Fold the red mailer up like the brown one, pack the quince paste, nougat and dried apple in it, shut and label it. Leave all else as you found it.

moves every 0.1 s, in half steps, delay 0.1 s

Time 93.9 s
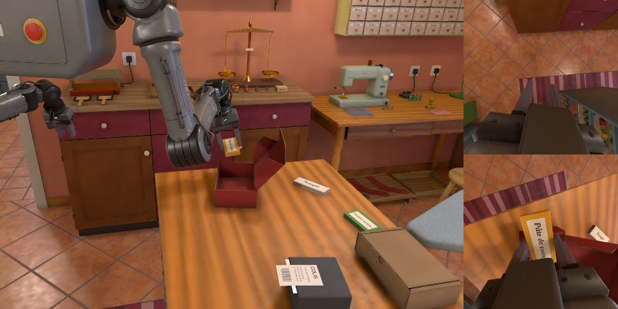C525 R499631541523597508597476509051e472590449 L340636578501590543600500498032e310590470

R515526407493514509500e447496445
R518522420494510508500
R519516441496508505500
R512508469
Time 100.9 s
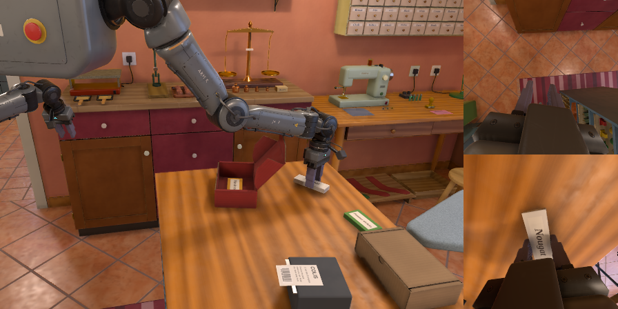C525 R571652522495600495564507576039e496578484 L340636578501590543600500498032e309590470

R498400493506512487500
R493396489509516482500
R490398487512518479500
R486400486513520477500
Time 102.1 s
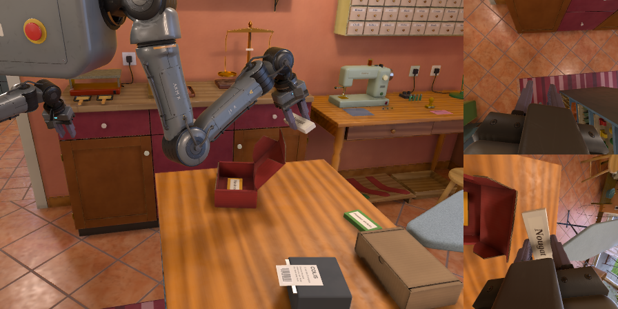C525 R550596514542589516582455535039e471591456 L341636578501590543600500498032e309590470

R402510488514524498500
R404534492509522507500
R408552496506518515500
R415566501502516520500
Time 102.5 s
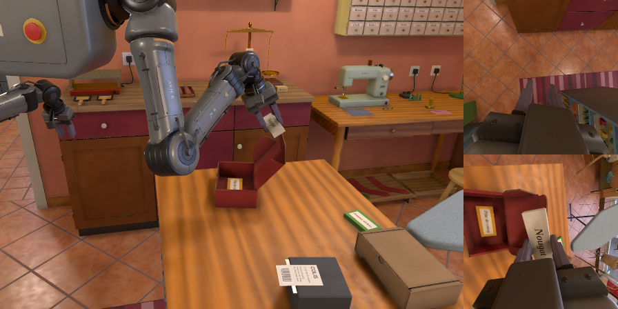C525 R529599512544588516587454516039e466587432 L340636578501590543600500498032e309590470

R419576502498516524500
R429584505496514527500
R437590509493512531500
R446594513491512531500
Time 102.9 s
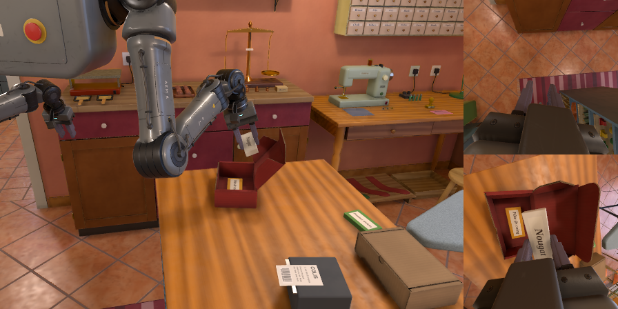C525 R512617512528595510596471506039e461585428 L341636578501590543600500498032e309590470

R458594515489512530500
R472582513490510525500
R481562511492506519500
R491534505497502510500
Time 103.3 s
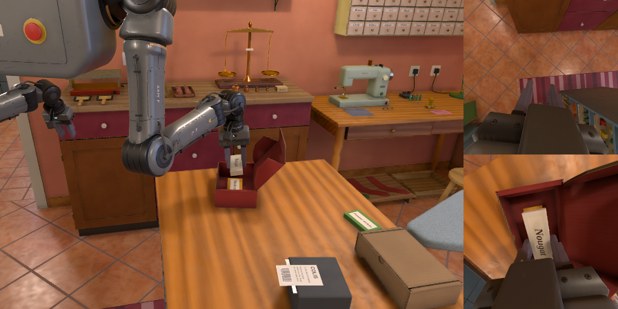C525 R504636516508600501600492499039e451590439 L340636578501590543600500498032e309590470

hold
R501498498500500500500
hold
R503504500
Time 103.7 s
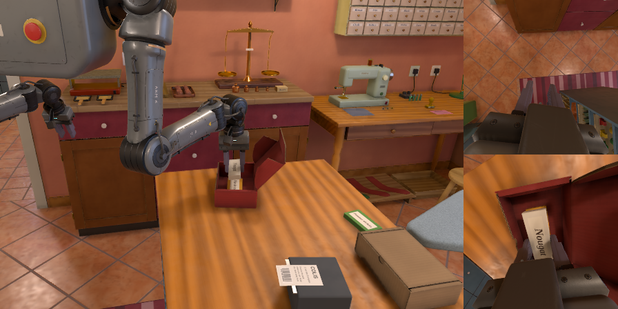C525 R503639516505600500600495498039e449591443 L340636578501590543600500498032e309590470

R504532501500502510500
R502560501499502517500
R496560505500502516500
R499546502500500510500
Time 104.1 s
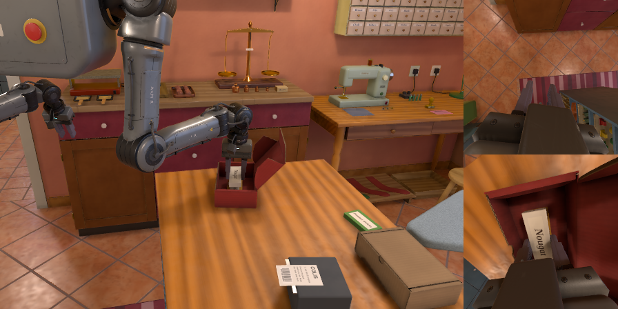C525 R503646516498600500600502497039e444592449 L341636578501590543600500498032e309590470

R501526498499500504500
R500510500500500500514
R500504500500500500500
hold
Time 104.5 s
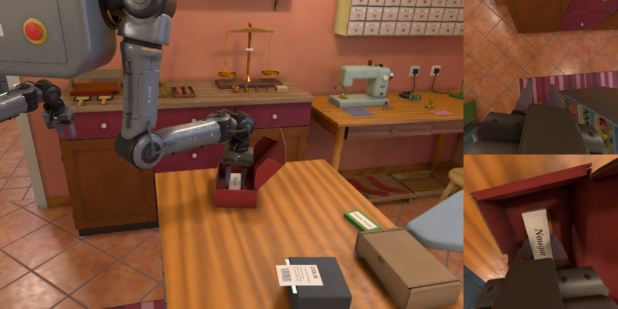C525 R503653516493600500600507497039e442592454 L340636578501590543600500498032e309590470

hold
hold
hold
R500464497500498497500
R503428492502496494500
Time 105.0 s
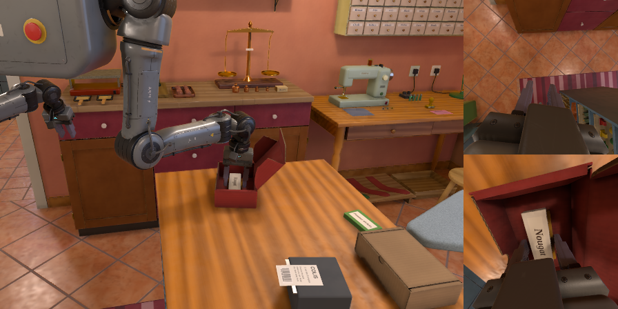C525 R503653516493600500600507497053e442592455 L340636578501590543600500498032e309590470

R512410484504490485500e521494448
R516404480505484478500e527490434
R524404473507480475500e523486436
R535406469507480475500
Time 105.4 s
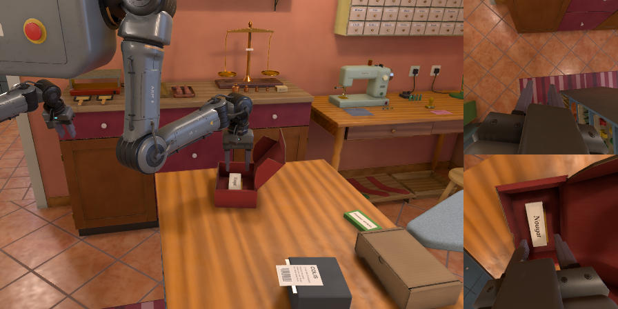C525 R505634513504600502600496505053e446591443 L341636578501590543600500498032e309590470

R545410467507480475500
R554416464506480474516
R562424460504480475500
R572432458503482477500
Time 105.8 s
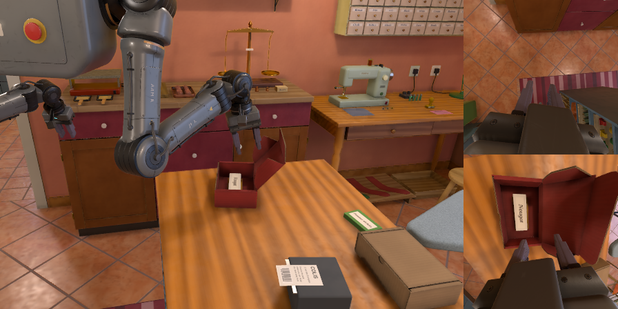C525 R515614506523597510595476519053e448588434 L340636578501590543600500498032e309590470

R579442458503484480500
R585452455502484481500
R589464453501486483500
R591474453500490487500
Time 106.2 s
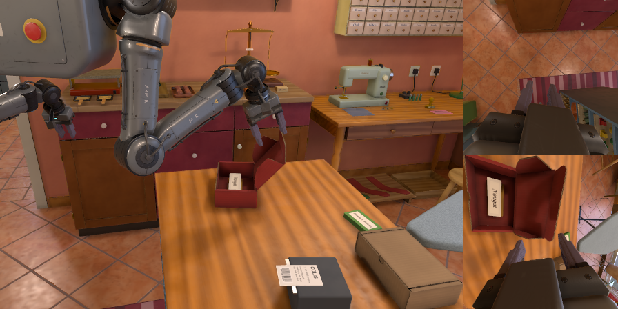C525 R532601496536592516587461531069e445591444 L340636578501590543600500498032e309590470

R595486455499492492500
R596496456497494495500
R596508456496496499500
R595520458495496503500
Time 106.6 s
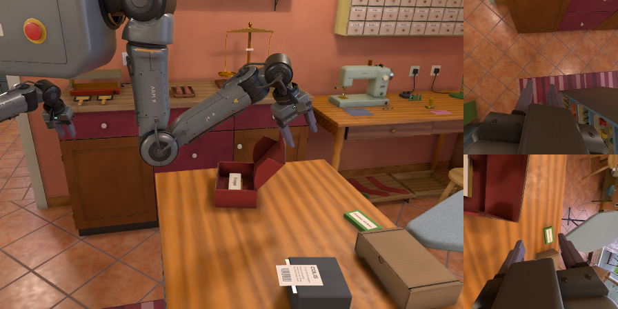C525 R552597486541589519581455537069e454593463 L340636578501590543600500498032e309590470

R594530462494498508500
R590540464493502509500
R585552468493502512500
R580562474493504515500
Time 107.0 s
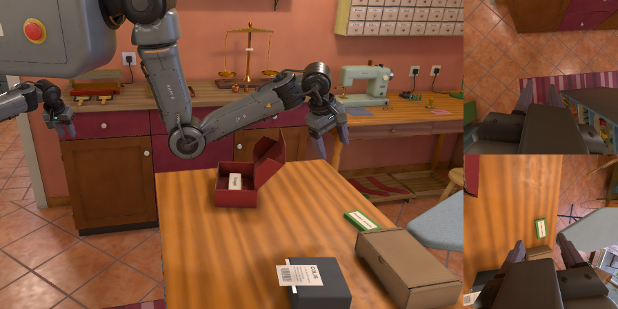C525 R570602478537592516582460540069e472591469 L340636578501590543600500498032e309590470

R573570479491506518500
R565578483491506518500
R556586488492506519500
R546592493493506522500
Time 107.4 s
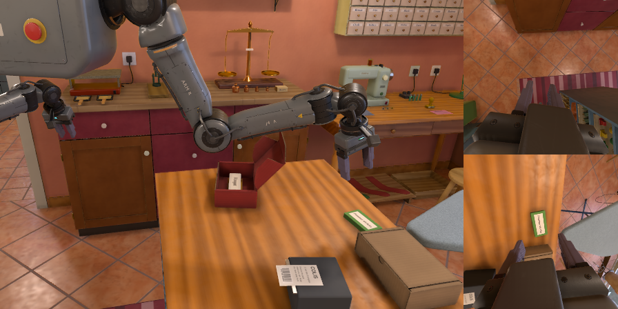C525 R589618472523597509588475540069e488585468 L341636578501590543600500498032e309590470

R537598499491506521500
R527598501493506518500e565454511
R513586503497504510500e547464515
R505566504
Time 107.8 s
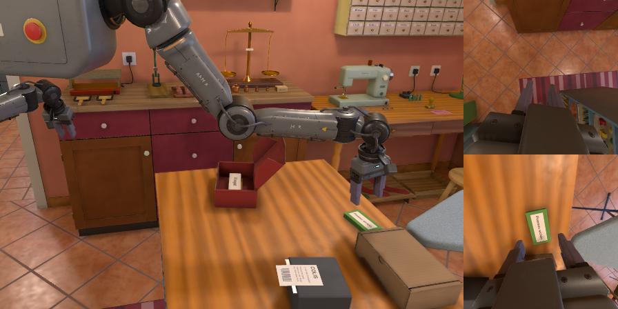C525 R597639471508600503592492537069e504575469 L341636578501590543600500498032e309590470

R499540502
R500512500
hold
hold
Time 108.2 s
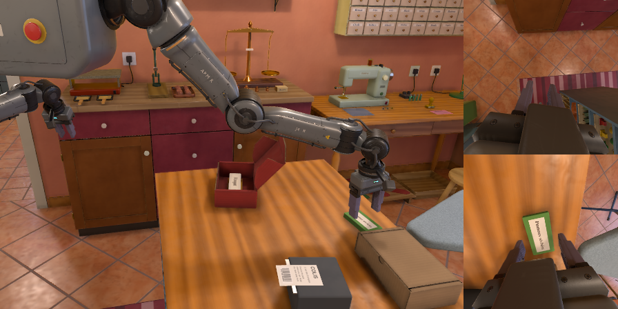C525 R598648471506600503593493537069e507573471 L340636578501590543600500498032e309590470

R501518496
R500532490500498500497
R501534493
R501530496
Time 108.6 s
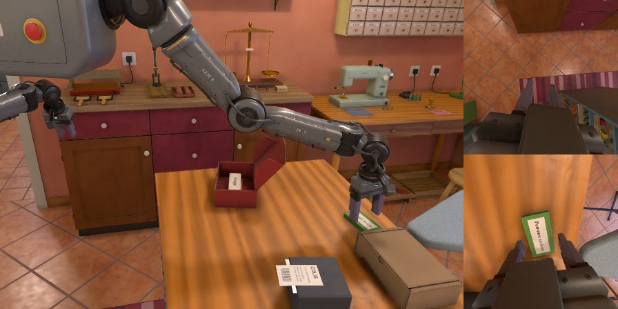C525 R598652470507600503593493537069e508572470 L340636578501590543600500498032e309590470

R500522500
R500514500500500500497
R500508500
R502502501500500500497
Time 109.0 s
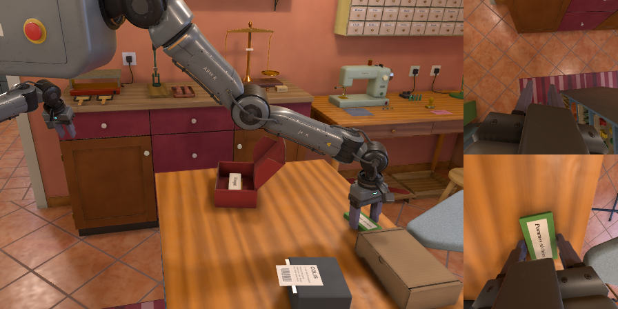C525 R598657470507600503592493538063e510570469 L340636578501590543600500498032e309590470

R500500500
R500498500500500500497
hold
R500500500500500500497
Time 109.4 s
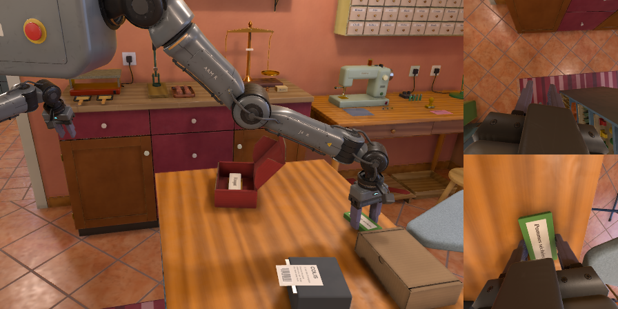C525 R598657470507600503592493538057e511569469 L340636578501590543600500498032e309590470

hold
hold
R497464500
R488428498498502499500
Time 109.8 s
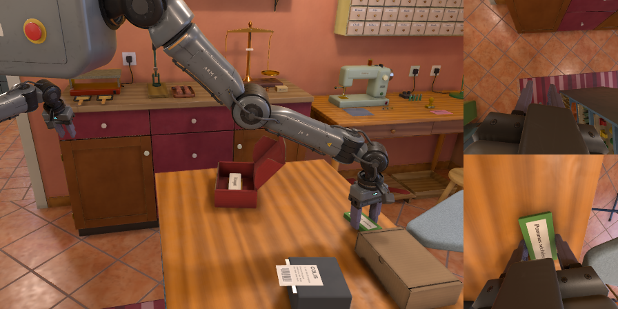C525 R598657470507600503592493538056e511569469 L340636578501590543600500498032e309590470

R464422497494506498500e437550499
R435432494491512498500
R413446494491514495500
R399460491491514495500
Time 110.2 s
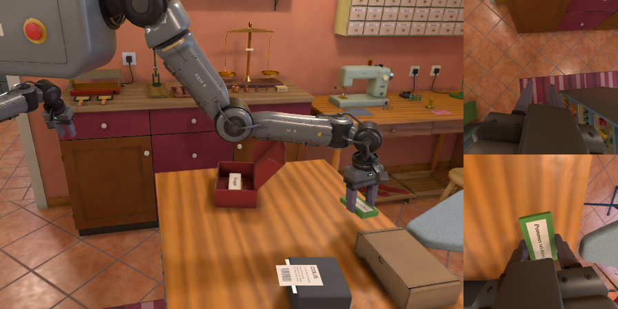C525 R591641469509600499594492533056e497580468 L341636578501590543600500498032e309590470

R393470489492514497500
R393472489494512498500
R393476489494512498500
R392480491497512498500e427504416
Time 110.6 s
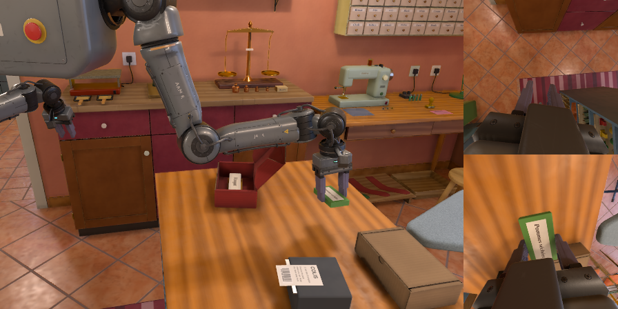C525 R571634467512599492596490525056e476589454 L340636578501590543600500498032e309590470

R391484492497510498500
R393488496497510498500
R392490501498510499500
R390492507501508498500
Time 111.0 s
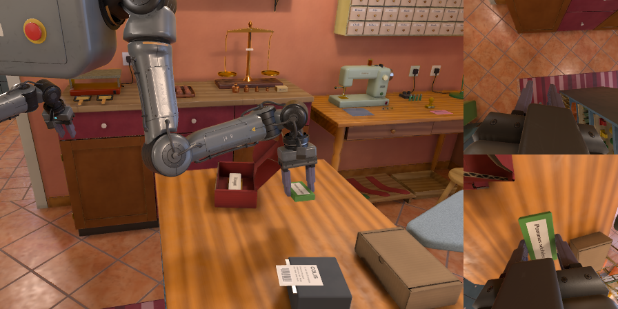C525 R544629466515598488598487516056e460588435 L340636578501590543600500498032e309590470

R391496515501508498500e451466427
R394498523503510500500e468460428
R400502535504508498500e484462436
R404506549506508499500e507466447
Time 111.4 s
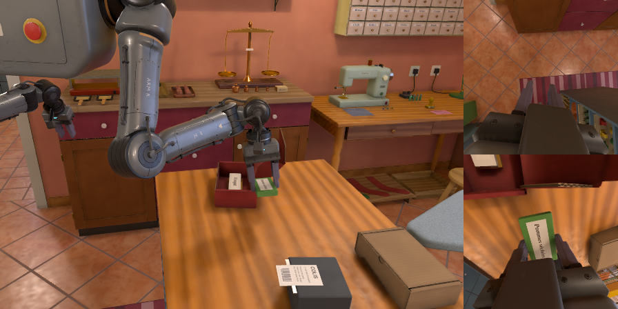C525 R521628469516598488598486509056e449581419 L340636578501590543600500498032e309590470

R418512568507508501500
R437516585508506499500
R460520598510506500500
R478524605510506500500
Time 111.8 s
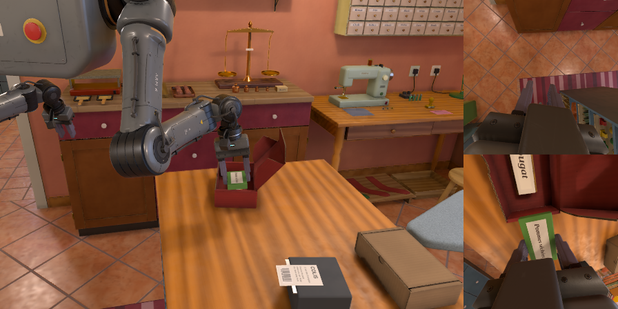C525 R504630481516598491599484504056e457576411 L340636578501590543600500498032e309590470

R495524609509504502500
R510522606507502501500
R516518589507502501500
R515514568506502499500
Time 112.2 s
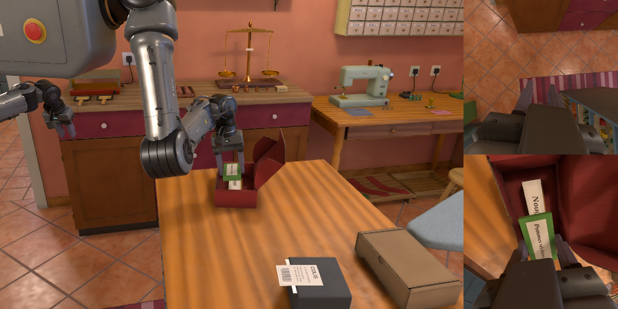C525 R501636507516599497599484499056e465584427 L340636578501590543600500498032e309590470

R507508536
R503502510502500501500
R501500498
hold
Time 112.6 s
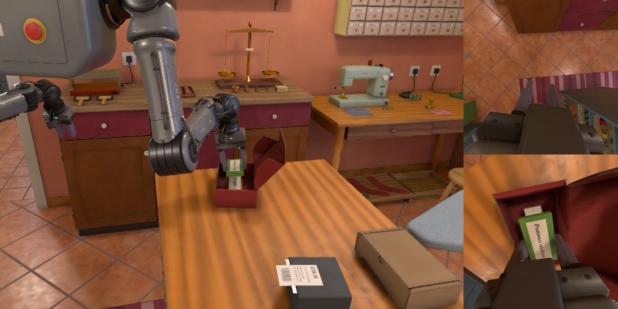C525 R503638516516599499599484498056e466588435 L341636578501590543600500498032e309590470

R500504500
R500526500501500506500
R500548500503500512500
R496548502501500511500
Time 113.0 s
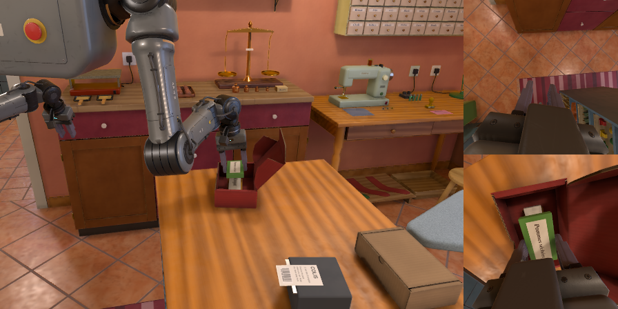C525 R504640516514599499599486498056e462589437 L341636578501590543600500498032e309590470

R496536502499500507500
R503520500
R503510500500500500514
hold
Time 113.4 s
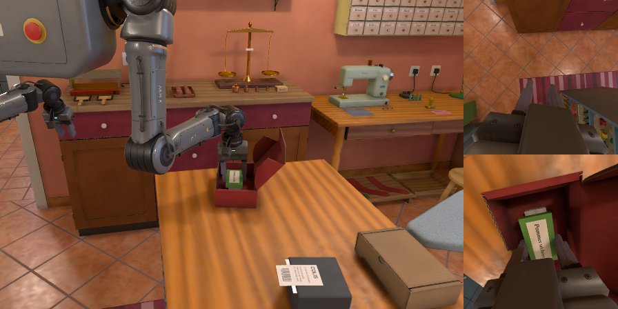C525 R503648517507600500600493497056e451591444 L341636578501590543600500498032e309590470

hold
hold
hold
hold
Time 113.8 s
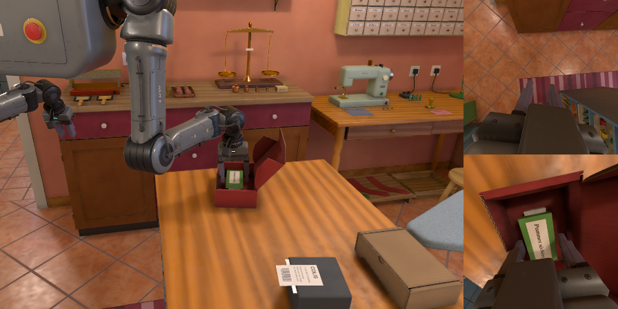C525 R503649516507600500600493497070e451591444 L340636578501590543600500498032e309590470

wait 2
R500472500
R500444500500500497500e552492470
R504438498500500490500e575484457
R501446498500500484500e583478456
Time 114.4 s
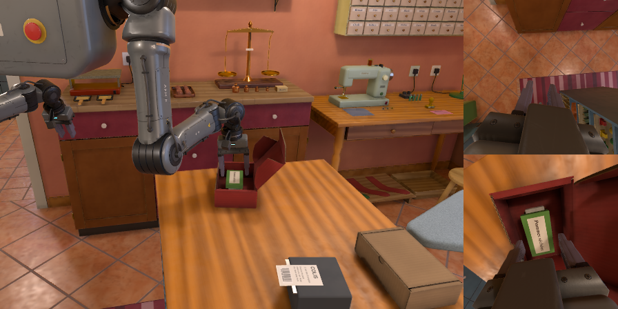C525 R503641517510600500599490497070e456590441 L340636578501590543600500498032e309590470

R498468499e554482474
Re515494494
hold
hold
